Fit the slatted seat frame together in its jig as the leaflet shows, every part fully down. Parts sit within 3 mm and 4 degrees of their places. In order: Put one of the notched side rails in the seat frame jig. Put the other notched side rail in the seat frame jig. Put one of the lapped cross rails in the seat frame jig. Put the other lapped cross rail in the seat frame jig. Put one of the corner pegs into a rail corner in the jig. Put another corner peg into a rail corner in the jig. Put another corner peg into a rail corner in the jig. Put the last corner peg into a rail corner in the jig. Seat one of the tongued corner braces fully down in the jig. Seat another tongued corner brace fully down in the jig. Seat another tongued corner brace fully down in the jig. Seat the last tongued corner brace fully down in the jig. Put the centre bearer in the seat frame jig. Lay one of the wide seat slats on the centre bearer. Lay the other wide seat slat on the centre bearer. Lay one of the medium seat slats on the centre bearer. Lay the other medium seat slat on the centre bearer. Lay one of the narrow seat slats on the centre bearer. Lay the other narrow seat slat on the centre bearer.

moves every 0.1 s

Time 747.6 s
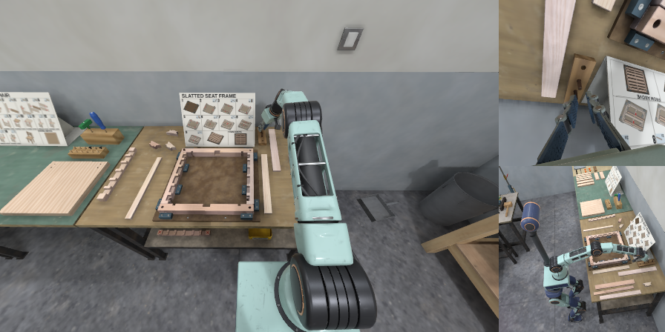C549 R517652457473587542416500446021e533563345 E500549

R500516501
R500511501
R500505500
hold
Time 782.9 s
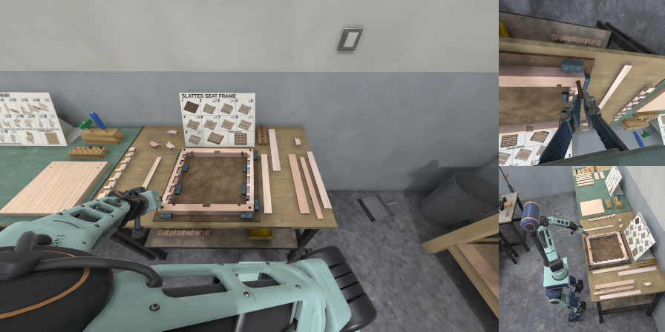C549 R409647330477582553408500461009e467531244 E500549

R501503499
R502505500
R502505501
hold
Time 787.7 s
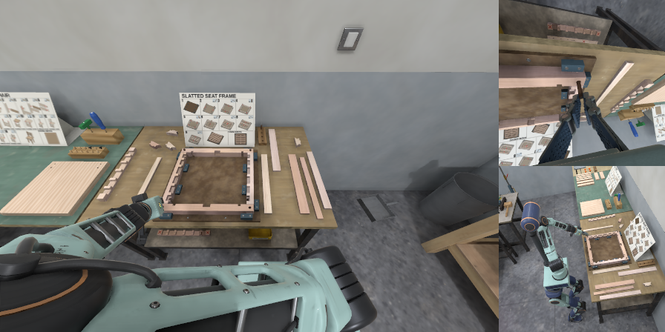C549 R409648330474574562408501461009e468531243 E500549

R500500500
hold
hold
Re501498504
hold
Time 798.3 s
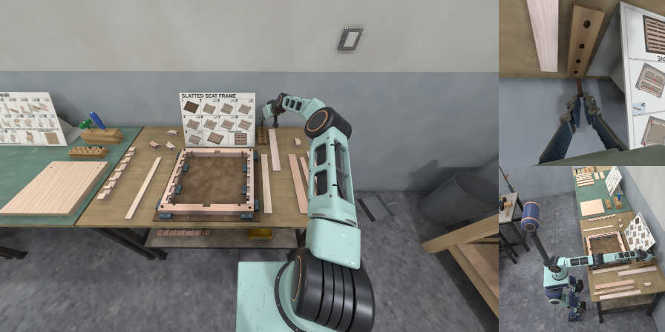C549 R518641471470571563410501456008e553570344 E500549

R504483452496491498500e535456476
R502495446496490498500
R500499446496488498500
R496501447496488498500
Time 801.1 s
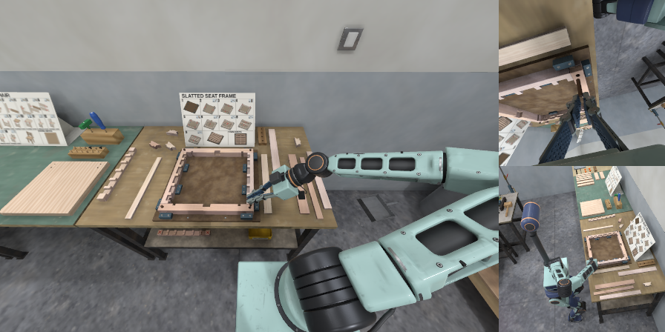C549 R502642331429571500500500400008e611549283 E500549

hold
R500501500
hold
hold
R499503500
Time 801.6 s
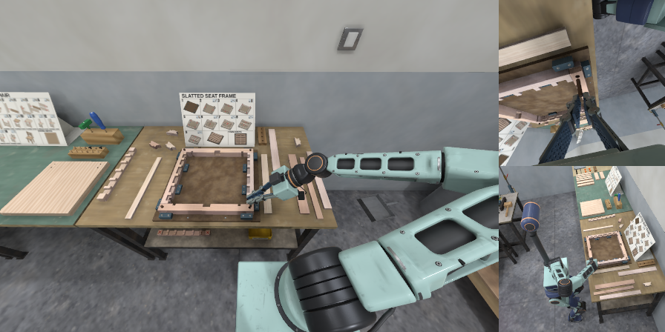C549 R502643331429571499501500400008e611549284 E500549

R499506500
R499506500
R500505500
R499503500
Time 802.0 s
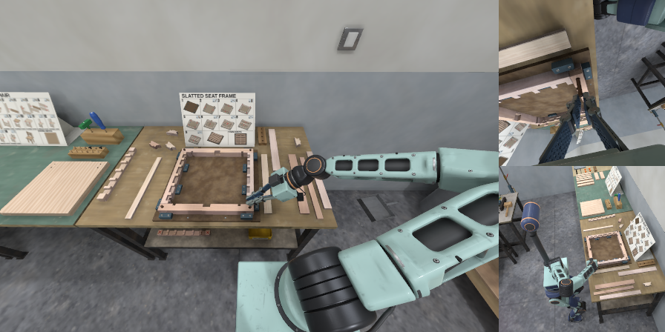C549 R501645331429571499501500400008e611550286 E500549

R499502500
R499502500
R499502500
R499503500
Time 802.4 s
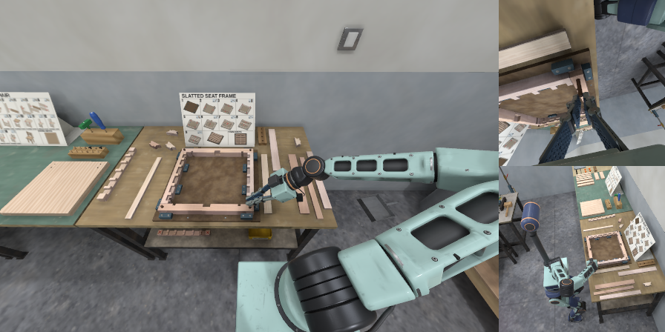C549 R501646331429571499501500400008e610550287 E500549

hold
R500501500
hold
hold
R501503500
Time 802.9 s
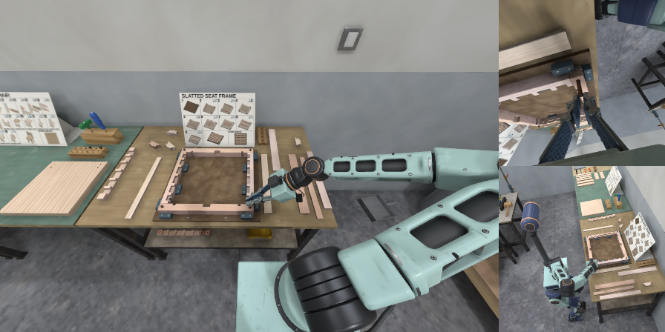C549 R501647331429571499501500400008e610551287 E500549

R501506500
R500508500
R500510500
R500512500
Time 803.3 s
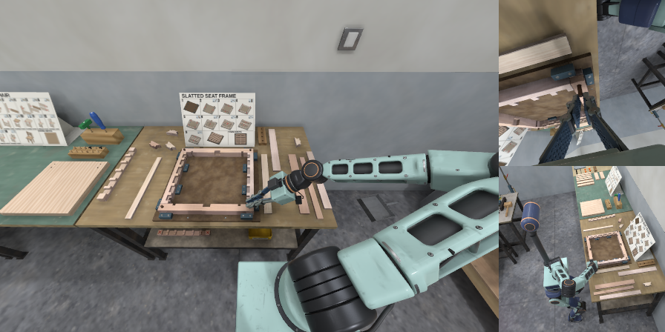C549 R501651331429570499501500400008e611553289 E500549

R500513500
R500512500
R500509500
R500505500
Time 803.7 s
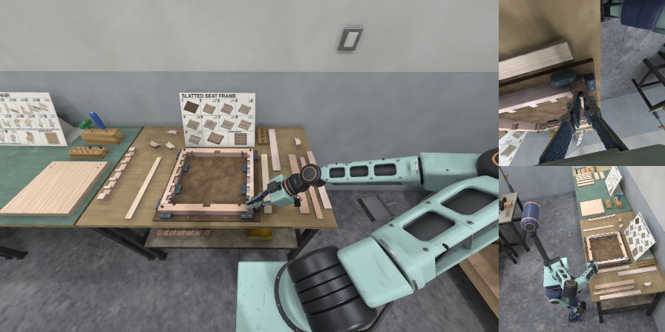C549 R501655331429570499501500400008e611555292 E500549

R500504500
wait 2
R500504500500500499510
R500504500500500499509
hold
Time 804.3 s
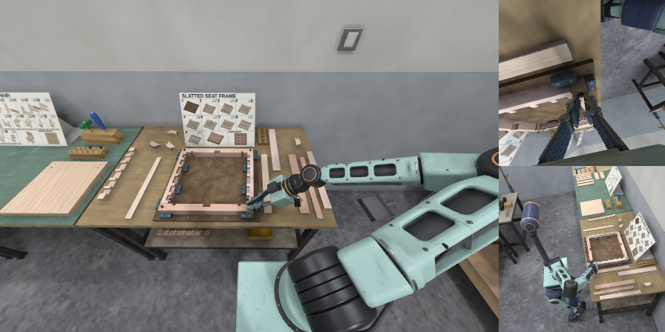C549 R501655331429571500501500400015e611555292 E500549

hold
hold
hold
R501493503499501499500
R504484507498502499527
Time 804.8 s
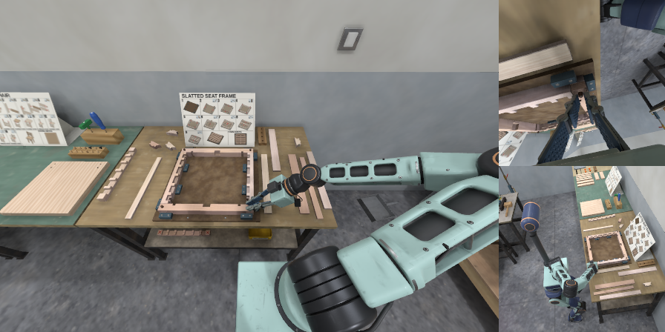C549 R501654331429571500500499400017e610554291 E500549

R511480517497505497500
R518484528495508495500
R521491533493510494500
R522496534493511494500
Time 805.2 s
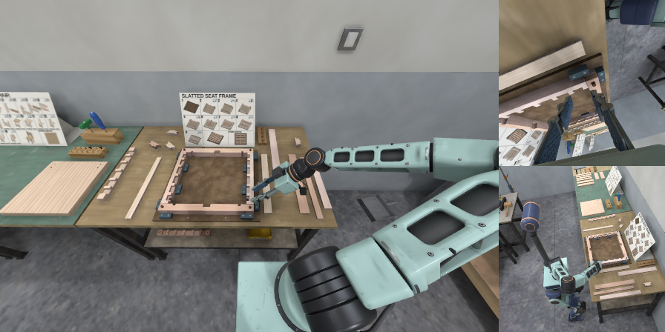C549 R508647342435576501489493401044e607546290 E500549

R522499535494512494500
R522500535494512494500
R523500535494512494500
R523500535495512493500
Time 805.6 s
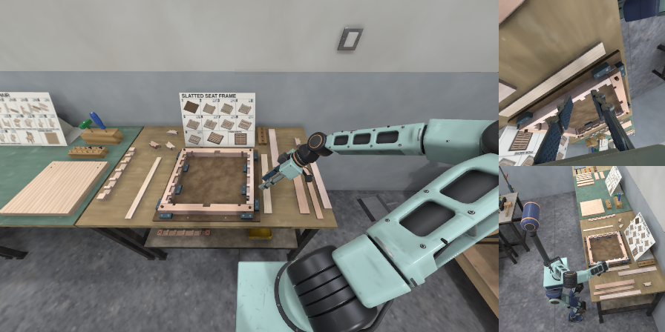C549 R517647357442582505471485406044e601541295 E500549

R523501535495512493500
R523501536495513494500
R523500536496514494500
R524500535496514494500
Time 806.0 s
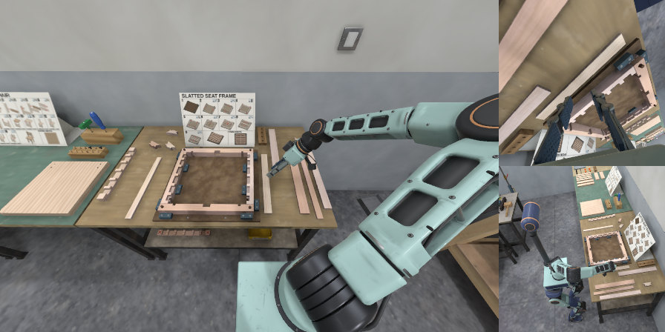C549 R527647373451587508452482414044e594538301 E500549

R524500536496514494500
R524501537496514494500
R524500538497514494500
R525500538498515494500
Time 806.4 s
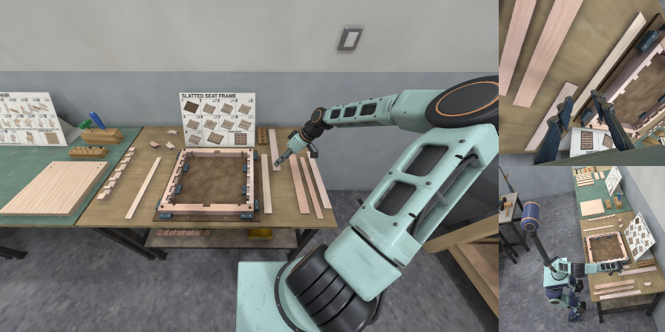C549 R537647389461591512434481427044e587537309 E500549

R525500537498515494500
R525500537498515494500
R524501538498515494500
R525501538499515494500e486511520
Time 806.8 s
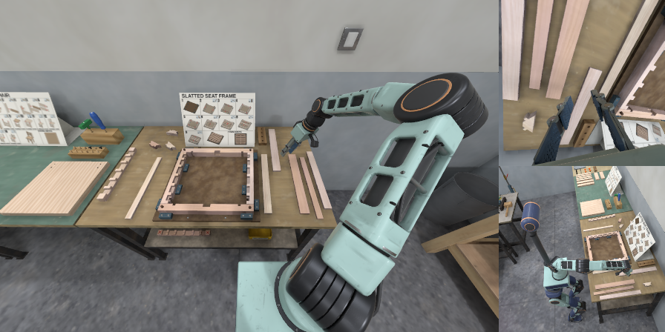C549 R548647406472595516418485445044e580540318 E500549

R525500539500516494500e487513520
R526500539500516495500
R525500540500516495500
R525501539501516495500
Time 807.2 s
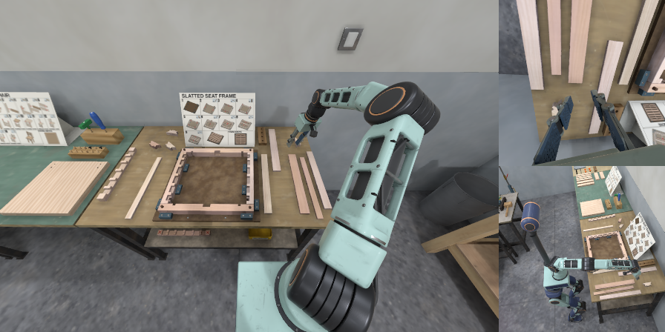C549 R559647423483597520407491466044e574548327 E500549

R525501539502516495500
R526504539502516495500
R525512537502515495500
R521519532502513496500
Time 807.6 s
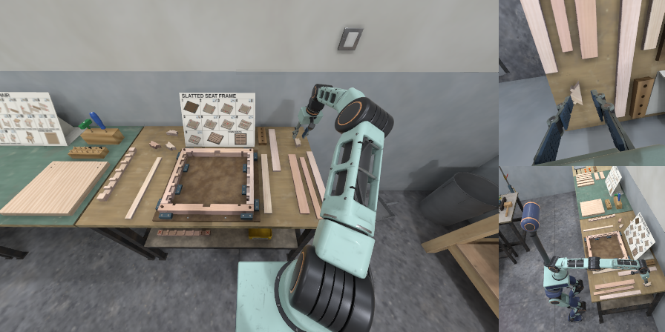C549 R569649440494597524401497488044e567561338 E500549

R513520520502509497500
R506518509
R502510503
R501504501
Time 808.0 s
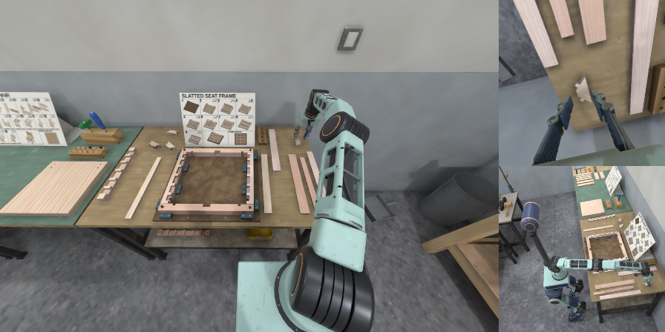C549 R573656445499597525400500496044e563571342 E500549

hold
hold
R499505502500501500500
R498510503
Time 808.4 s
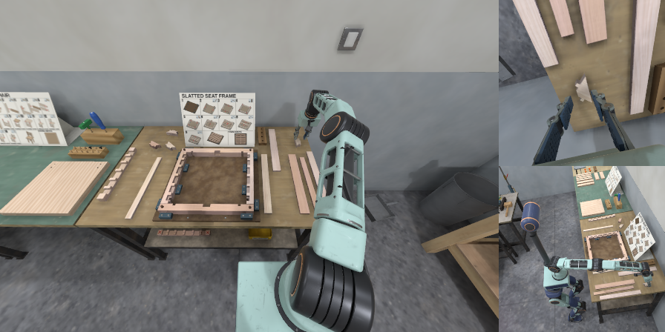C549 R573657445499597526400500496044e563572342 E500549

R497515503
R498516502
R499513501
R500507501
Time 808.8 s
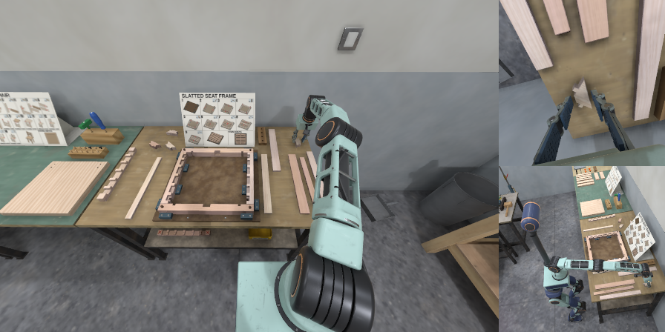C549 R572663446499597526400500497044e562577343 E500549

R500503500
hold
hold
R501500500500500500477
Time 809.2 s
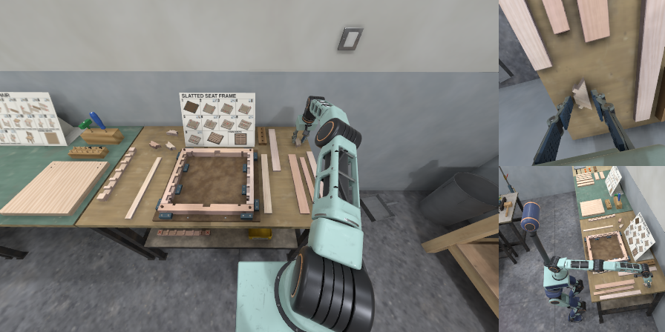C549 R572664446499597526400500497044e562577343 E500549

hold
hold
hold
hold
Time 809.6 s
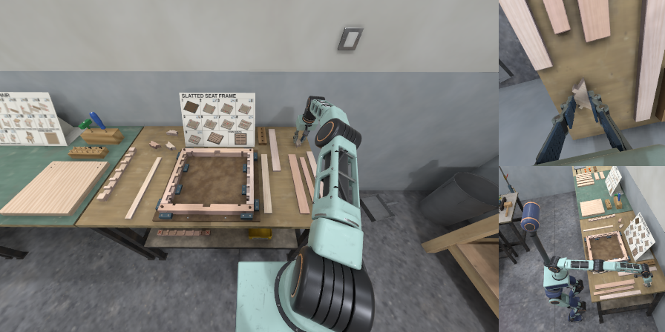C549 R572664446499597526400500497030e562577343 E500549

hold
hold
hold
R500490500
R498478499
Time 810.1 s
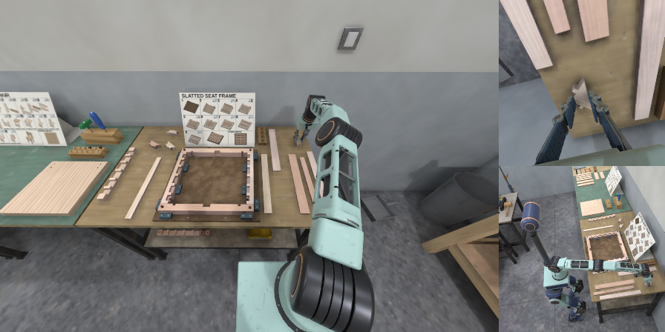C549 R572661446499597526400500497030e562576343 E500549

R491464496500498500500
R482458492500495500500
R469465486499492500500
R457479481498489500500
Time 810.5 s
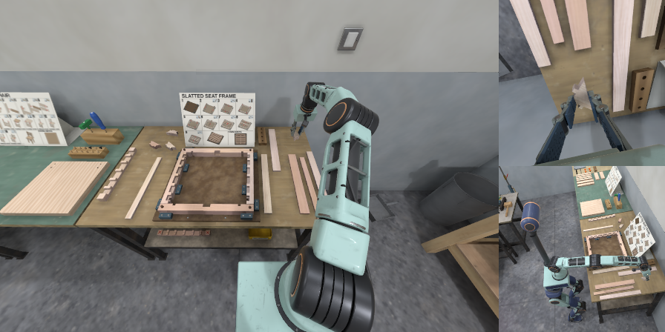C549 R562646442497597526401500488030e562561339 E500549

R451491479498487500500e495468487
R449496478499486500500e496474489
R449499477499485500500
R448500477499485501500
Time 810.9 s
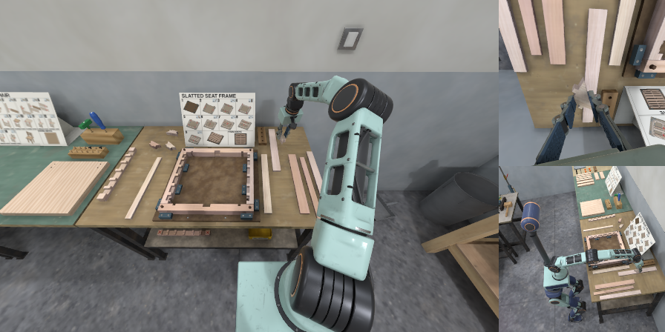C549 R540645432493597523405501467030e559548334 E500549

R449500477499486501500
R449500477499486501500
R449500478499486500500
R450500478499487500500
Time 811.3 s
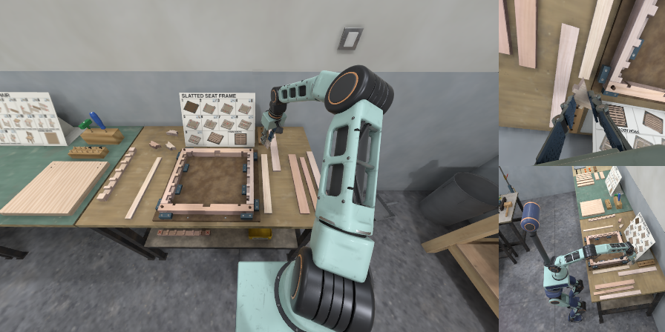C549 R518645421488597521414500449030e554541332 E500549

R450500478500487501500
R449500478500486501500
R453503479500487501500e491497500
R458507481500488501500
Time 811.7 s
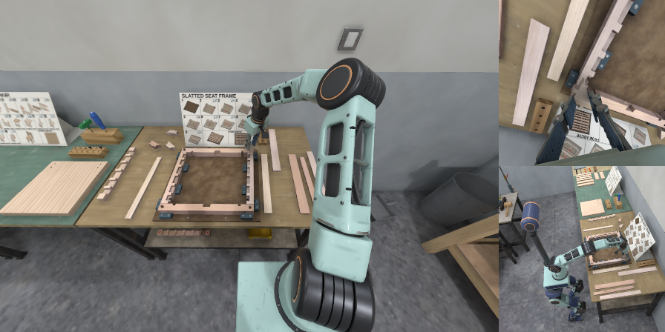C549 R498646412483597518426500433030e548538331 E500549

R472510487500492501500
R484510493500496501500
R495507498
hold
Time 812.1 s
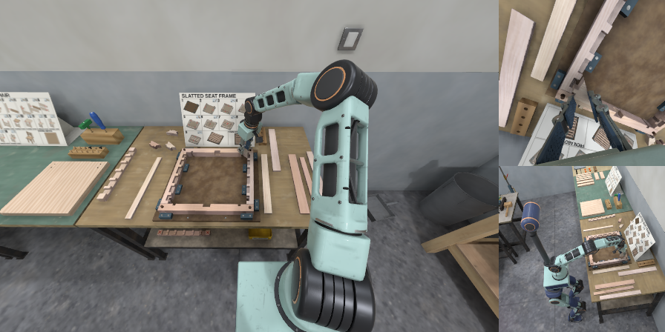C549 R492649409482597517430499429030e545539332 E500549

R500500500
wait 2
R500503499501499500500
R500506499
R500506499
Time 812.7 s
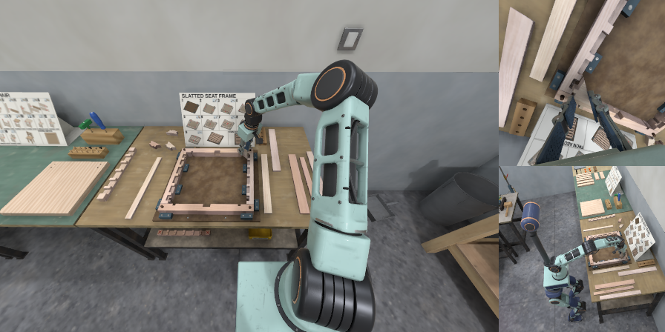C549 R492651409481597518430500428030e546539332 E500549

R499505500
R499504500
R499504500
R499504500
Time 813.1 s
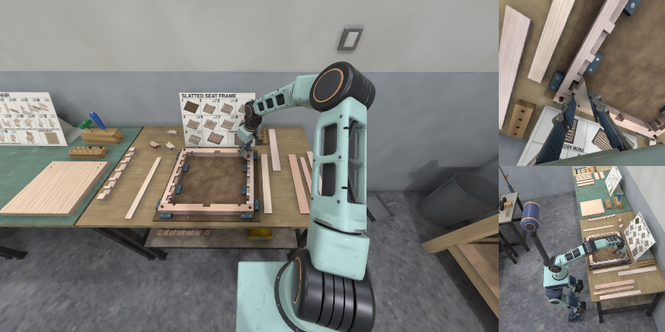C549 R491653409481597518430500428030e545540333 E500549

R500504500
R500503502
R500503503
R500503502
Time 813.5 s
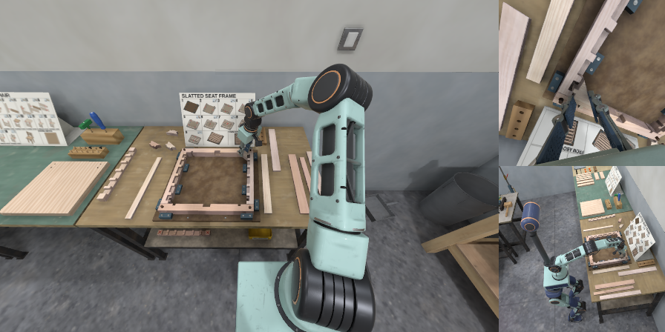C549 R491654409481597518430500428030e545541333 E500549

R500502500
R500502500
R500503500
hold
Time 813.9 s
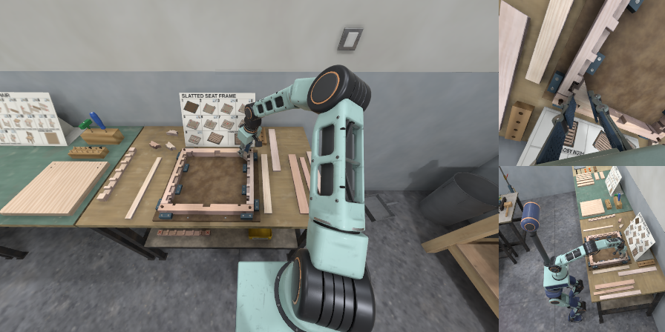C549 R491655409481597518430500428030e545542334 E500549

hold
R500501499
R500501499500500500510
R500501499500500500509
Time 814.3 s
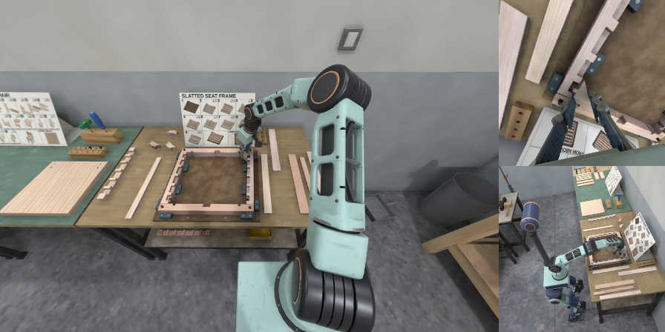C549 R491655409481597518430500428032e545541333 E500549

hold
hold
hold
hold
R498498497
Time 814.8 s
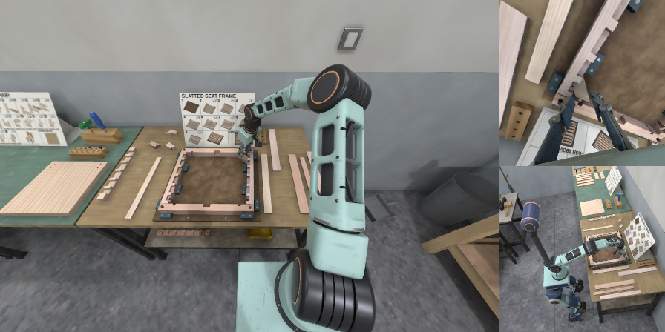C549 R491655409481596519430500428039e545541334 E500549

R495496494
R490499490
R487504487
R491510491
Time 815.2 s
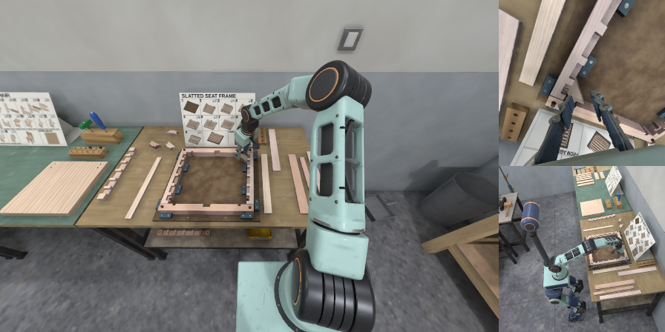C549 R488655406481597518430500428039e543539332 E500549

R496512497
R500511499
R501507500
hold
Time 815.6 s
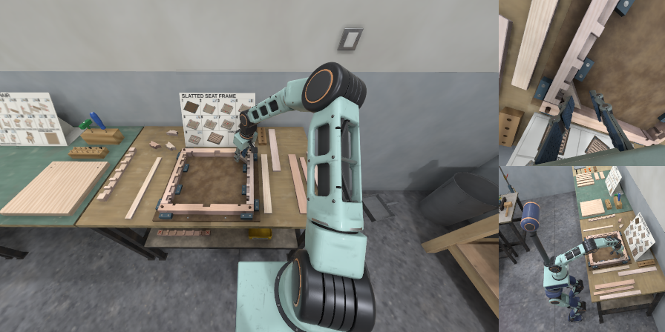C549 R487659404481596519430501428039e541540333 E500549

hold
R500504499
hold
R500503499
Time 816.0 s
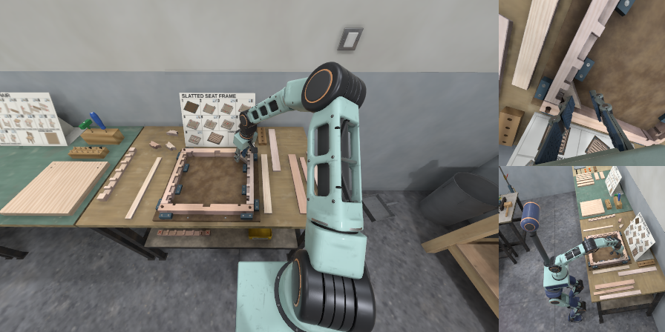C549 R487659404482596519430501428039e541540333 E500549

R500497499
R500488499
R500475500
R500468500499500500505
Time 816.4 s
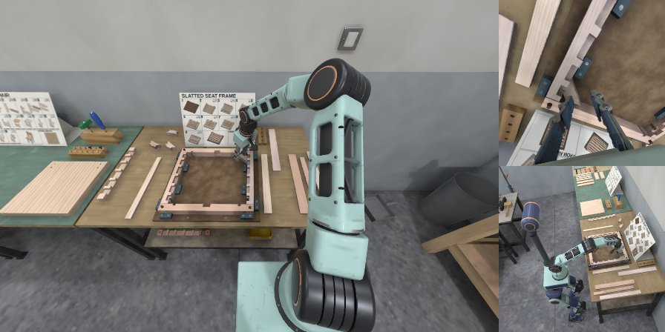C549 R487653404482597519430500428039e542537331 E500549

R500473500
R500483501
R500492501
hold
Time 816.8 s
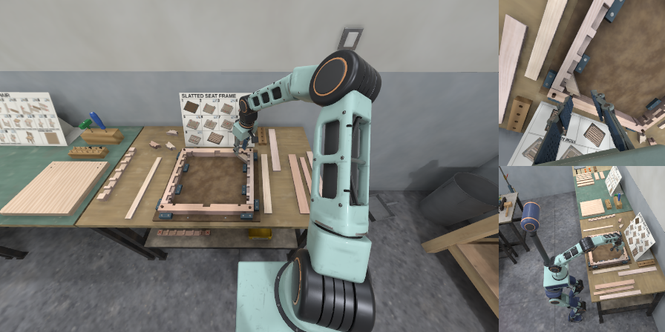C549 R487645404482597518430500428044e543534328 E500549

hold
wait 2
B500501500
B500502500
B500504500
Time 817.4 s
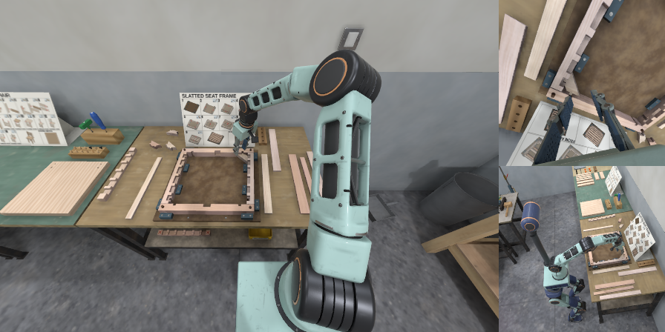C549 R487645404482597518430500428044e543534329 E500549

B500507500
B500509500
B500511500
B500513500
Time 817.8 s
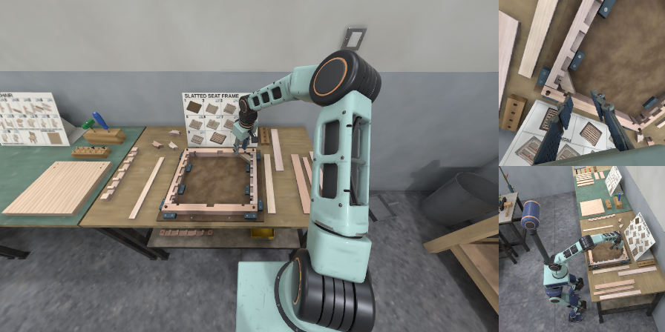C549 R487645404482597518430500428044e543534329 E500549

B500515500
B500517500
B500519500
B500521500
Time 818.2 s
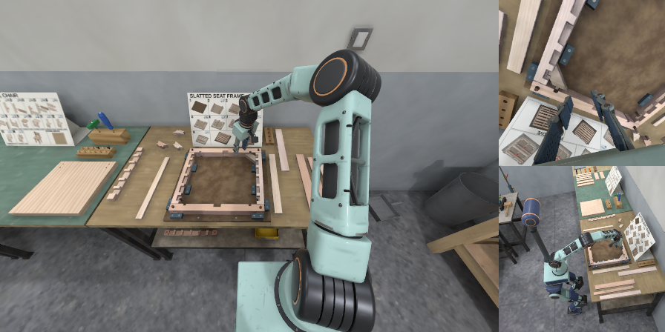C549 R487645404482597518430500428044e543534329 E500549

B500523500
B500525499
B500527499
B500528500
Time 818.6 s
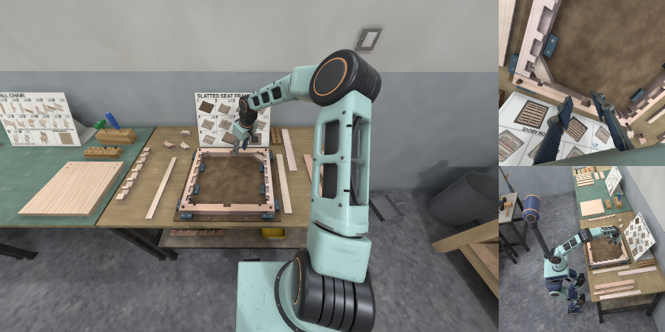C549 R487645404482597518430500428044e544534329 E500549

B500530500
B500531500
B500533500
B500534500
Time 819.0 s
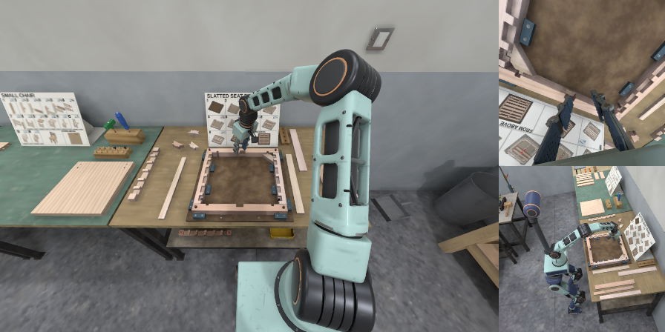C549 R487645404482597518430500428044e545534329 E500549

B500536500
B500536500
B500537499
B500538499
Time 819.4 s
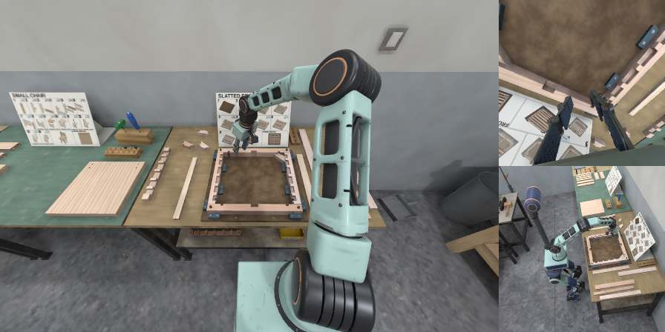C549 R487645404482597518430500428044e545534329 E500549

B500539500
B500539500
B500540500
B500541500
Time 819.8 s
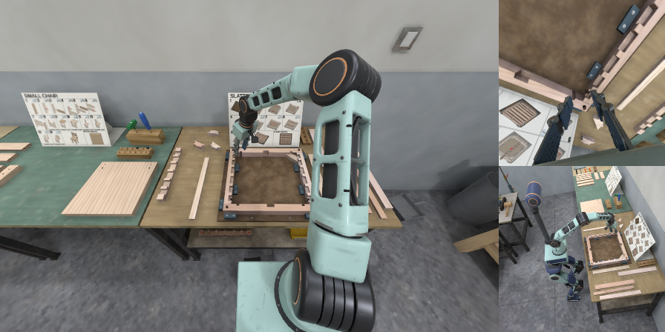C549 R487645404482597518430500428044e545534329 E500549

B500540500
B500540499
B500540499
B500541500
